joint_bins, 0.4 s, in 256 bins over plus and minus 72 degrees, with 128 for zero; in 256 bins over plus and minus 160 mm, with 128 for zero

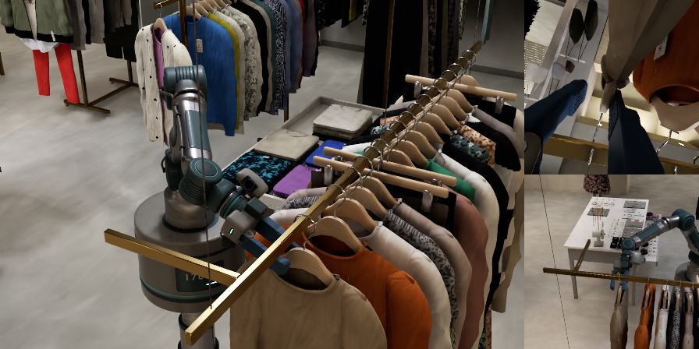R joints 5 27 78 70 48 -88, 784 105 1464, 64 64 -43, -71 70 0, 40. Torso joints 365. Camera 1927 -251 2298, -85 22 -48, 25 97 -1

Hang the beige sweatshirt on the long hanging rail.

131 122 134 125 130 130 113 128
